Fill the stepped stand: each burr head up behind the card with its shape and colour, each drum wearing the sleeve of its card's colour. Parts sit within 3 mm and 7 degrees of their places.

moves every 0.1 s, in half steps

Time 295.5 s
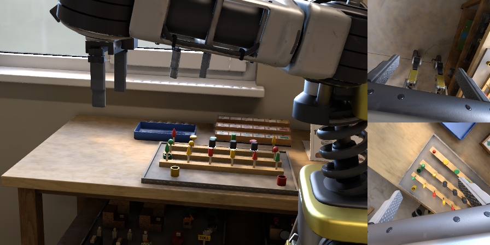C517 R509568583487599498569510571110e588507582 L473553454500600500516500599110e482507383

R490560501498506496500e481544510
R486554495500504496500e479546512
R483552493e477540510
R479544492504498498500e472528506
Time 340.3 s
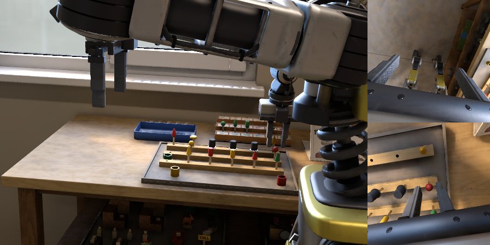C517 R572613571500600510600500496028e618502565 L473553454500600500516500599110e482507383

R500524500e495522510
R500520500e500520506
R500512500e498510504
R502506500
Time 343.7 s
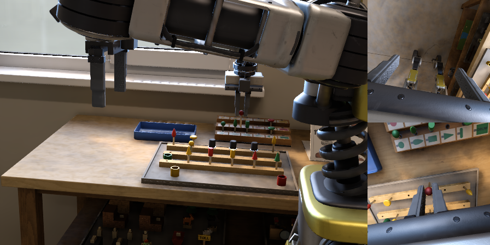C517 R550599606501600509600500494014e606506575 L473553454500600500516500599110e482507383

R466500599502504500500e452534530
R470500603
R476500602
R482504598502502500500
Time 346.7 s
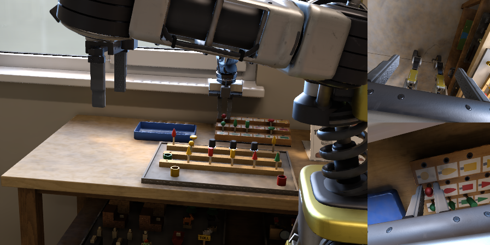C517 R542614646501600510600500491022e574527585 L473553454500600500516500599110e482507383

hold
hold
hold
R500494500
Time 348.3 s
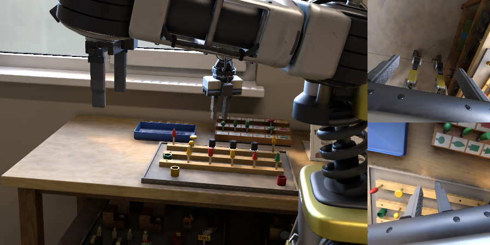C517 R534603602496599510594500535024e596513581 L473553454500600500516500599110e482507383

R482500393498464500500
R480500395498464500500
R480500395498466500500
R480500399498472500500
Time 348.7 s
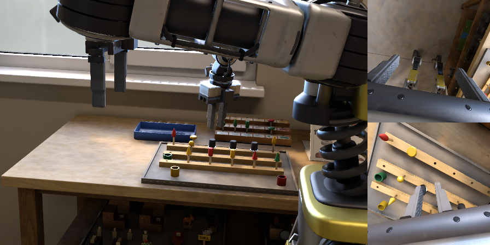C517 R529603579494599508581500558024e595512581 L473553454500600500516500599110e482507383

R483502407498476500500
R486504419500480500500
R489506431500486500500
R490512445498492500500
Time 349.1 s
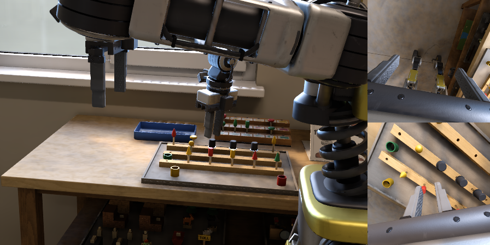C517 R526604562493599507573500568024e590515583 L473553454500600500516500599110e482507383

R493516460
R496516476500498500500
R497514490
R500510498
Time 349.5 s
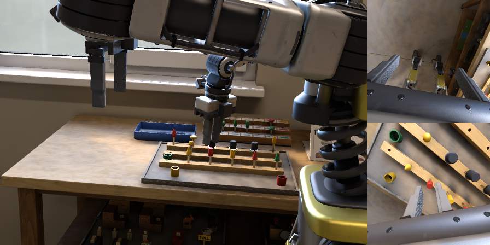C517 R525607558493599507572500569024e585518584 L473553454500600500516500599110e482507383

hold
hold
R502514502
R502528502
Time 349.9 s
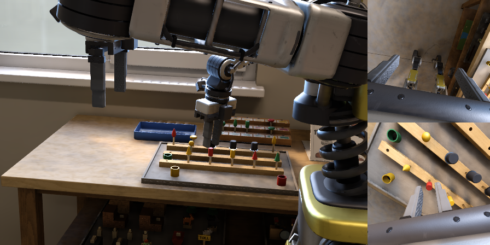C517 R526610558493600507572500569024e585519584 L473553454500600500516500599110e482507383

R502534502
R500532500
R500524500
R500514500
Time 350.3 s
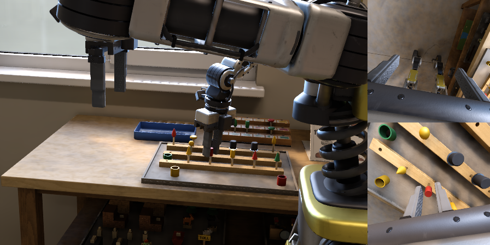C517 R526616558493600507572500569024e582521584 L473553454500600500516500599110e482507383

R500506500
R500502500
hold
R500500500500500500483
hold
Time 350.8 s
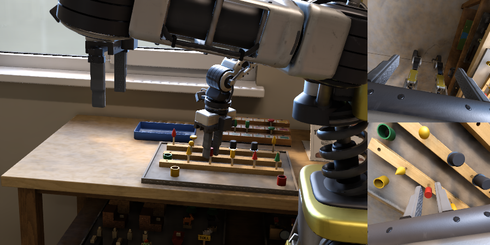C517 R526616558493599507572500569024e581521584 L473553454500600500516500599110e482507383

hold
hold
hold
hold
R500490500
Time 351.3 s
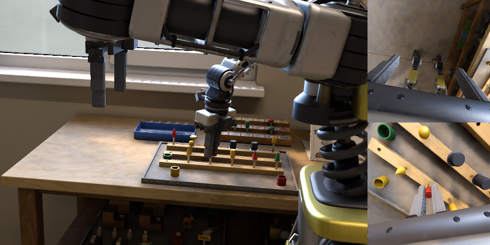C517 R526616558493600507572500569012e581521584 L473553454500600500516500599110e482507383

R500478500
R500460502500502500500
R502444506500504500500
R510434523500508500500e547474488
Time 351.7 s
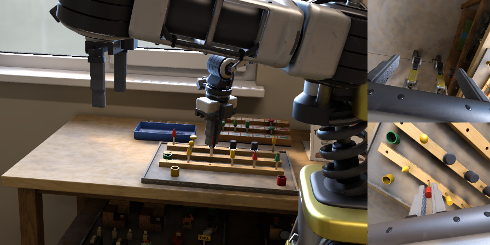C517 R526608559493599507573500568012e586518584 L473553454500600500516500599110e482507383

R519436543500514500500e561472481
R527448566500518500500
R537464585500522500500
R540480597500526500500
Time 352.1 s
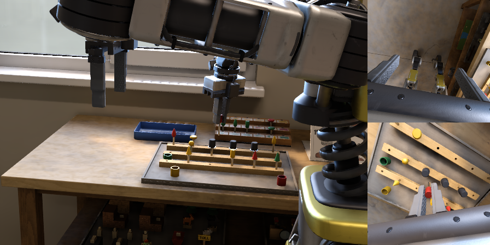C517 R532597572494599508582501558012e599510579 L473553454500600500516500599110e482507383

R542490599500528500500e540484479
R540496599500530500500
R540500599500532500500
R542502599500532498500
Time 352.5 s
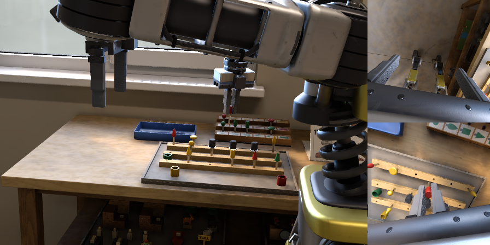C517 R542595597496600508594501535012e606508575 L473553454500600500516500599110e482507383

R542500599502532500500
R542500599502530500500e498506502
R544502599502530500500e492512507
R542502597500528500500e485516511
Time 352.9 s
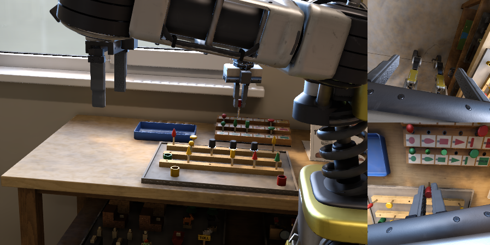C517 R551596619498600509599501512012e605508576 L473553454500600500516500599110e482507383

R540504595500526500500e479518514
R537510591502524500500e473522516
R535518584502520498500
R527526568502514498500
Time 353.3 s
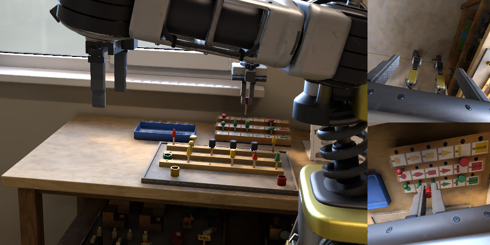C517 R559599637500600509600500496012e599513579 L473553454500600500516500599110e482507383

R520534551502510500500
R512536531502506500500
R507534517
R505526508
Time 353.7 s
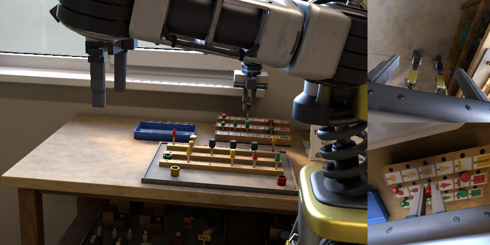C517 R562606644501600510600500492012e592517582 L473553454500600500516500599110e482507383

R502516502
R500508498
hold
hold
hold
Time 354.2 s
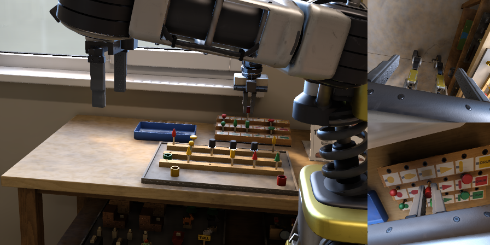C517 R562608644501600510600500492012e591518582 L473553454500600500516500599110e482507383

hold
R500502498
R500506498
R500510500
R500510500
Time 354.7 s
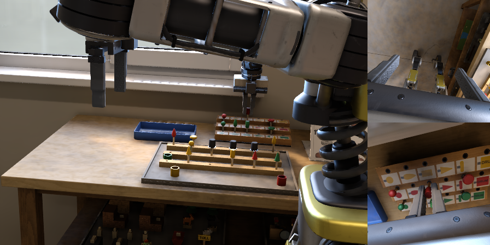C517 R562609643501600510600500492012e590518583 L473553454500600500516500599110e482507383

R500510500
R500510500
R500512500
R500512500
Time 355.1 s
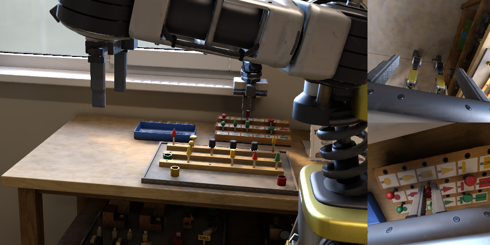C517 R562612643501600510600500492012e589519583 L473553454500600500516500599110e482507383

R500512500
R500510500
R500506500
hold
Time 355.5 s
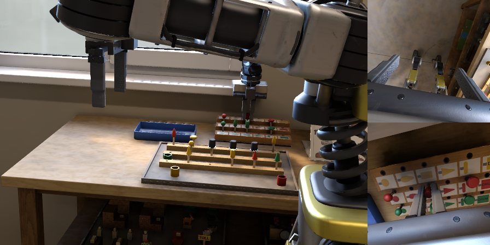C517 R562614643501600510600500492012e588520583 L473553454500600500516500599110e482507383

hold
R500500500500502500510
R500500500500502500507
hold
R500494500
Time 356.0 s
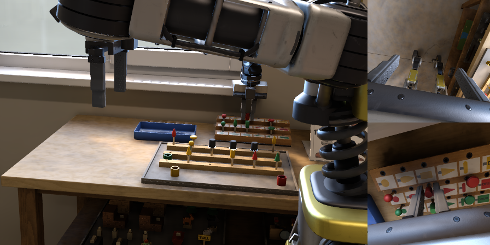C517 R562614643501600510600500491019e588520583 L473553454500600500516500599110e482507383

R500486500
R500474496
R497464492500498500500
R494470476500496500500
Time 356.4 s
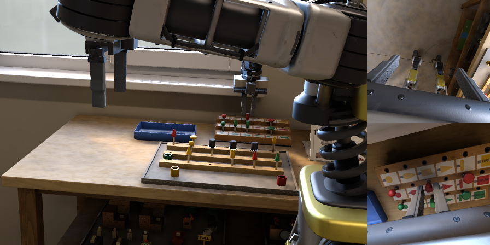C517 R561608643501599510600500492019e591518582 L473553454500600500516500599110e482507383

R488488453500492500511
R481498431500488500500e541484485
R475500416498484500500
R473500406498480502500
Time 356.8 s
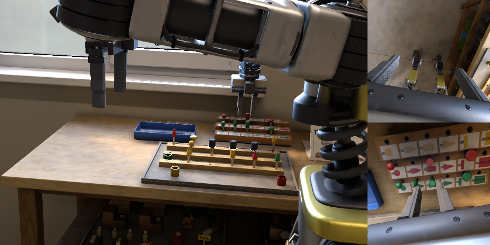C517 R557607629500600510600500500030e600513579 L473553454500600500516500599110e482507383

R474500402500476500500
R474500402500474500500
R472500402498474500500
R472500400498474500500e510492493
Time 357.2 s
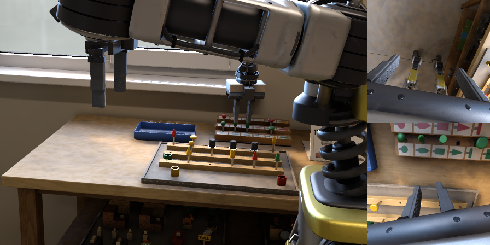C517 R553606610498599510599500517030e604508576 L473553454500600500516500599110e482507383

R472500402498474500500e508496495
R475500408498478500500e504498498
R477500415500482500500
R480500427500486500500
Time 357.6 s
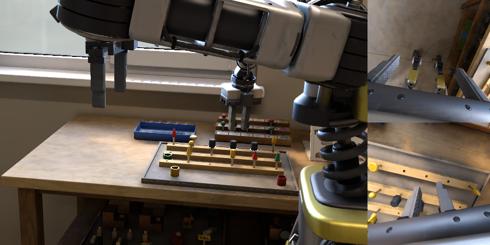C517 R546606587496599510593500536030e605507576 L473553454500600500516500599110e482508383

R483500437498490500500
R486502449498494500500
R489502461
R492504475
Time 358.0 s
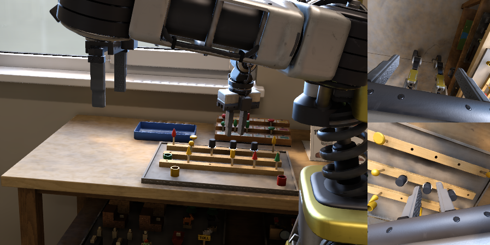C517 R543606576496600509592500540030e603508577 L473553454500600500516500599110e482507383

R497506488
R500506496
hold
hold
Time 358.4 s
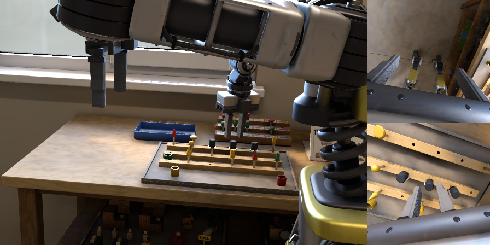C517 R543607574496600509592500540030e601509578 L473553454500600500516500599110e482507383

R500512500
R500524500
R500528500
R500528500
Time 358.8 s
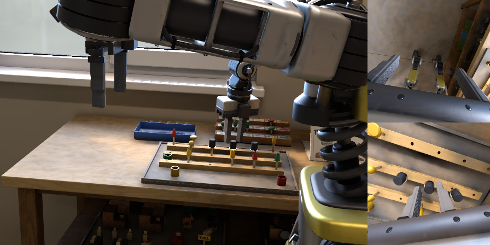C517 R542612574496600509592501540030e599510579 L473553454500600500516500599110e482507383

R502522500
R500514500
hold
hold
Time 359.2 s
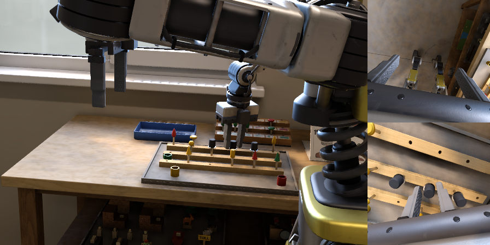C517 R542615574496600509592501540030e597512580 L473553454500600500516500599110e482507383

hold
R500500500500500500480
hold
hold
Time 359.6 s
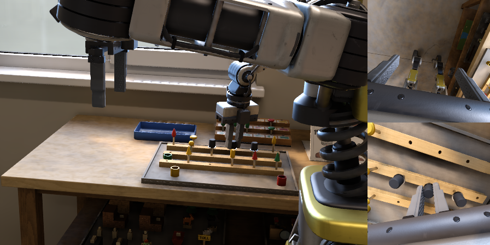C517 R542615574496600509592501540018e597512580 L473553454500600500516500599110e482507383

hold
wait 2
R500490500
R500478500
R502460502e527486488
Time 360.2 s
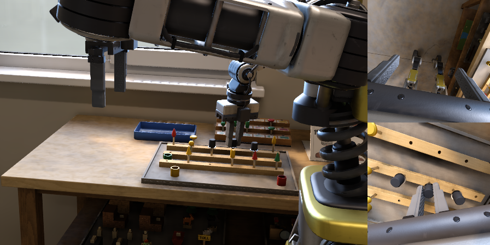C517 R543614574496600509592500540018e598511579 L473553454500600500516500599110e482507383

R503446508500502500500e539486481
R508444527500506500500e540482477
R516448551500510500500
R528462574500514500500
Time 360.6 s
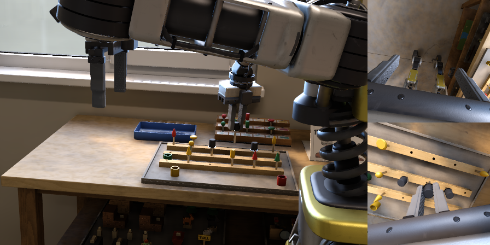C517 R544601580496600509593501536018e607506574 L473553454500600500516500599110e482507383

R537478589500518500500
R543490595500522500500
R548496597500524500500e515498491
R553500594502524500500e510504495
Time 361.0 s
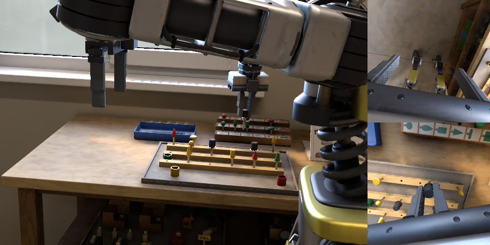C517 R554598600497600509598501521018e611504571 L473553454500600500516500599110e482507383

R559500590502524500500e508510497
R563500585500524498500
R567500583500524500500
R570500579502524500500
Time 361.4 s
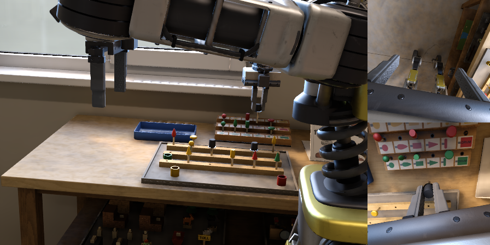C517 R567598619499600509600501503018e612506571 L473553454500600500516500599110e482507383

R574500574502522500500
R573504567500518498500
R569508559500516498500e496524506
R558514548502512500500
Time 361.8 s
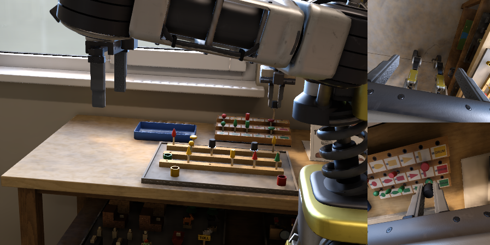C517 R583599634501600509599500488018e611510572 L473553454500600500516500599110e482507383

R549520536502508500500
R534526525500504500500
R521528516
R511522507
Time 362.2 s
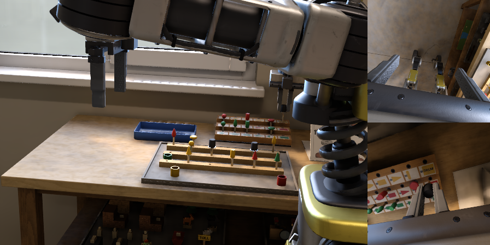C517 R591604640501600509599501484018e609515574 L473553454500600500516500599110e482507383

R504514502
R500508500
hold
hold
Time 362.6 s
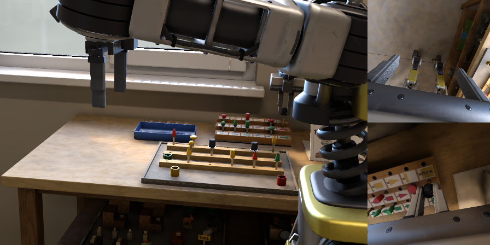C517 R592606640501600509599501484018e608516575 L473553454500600500516500599110e482507383

hold
R500500498
R498502498
R498506498
R498510498
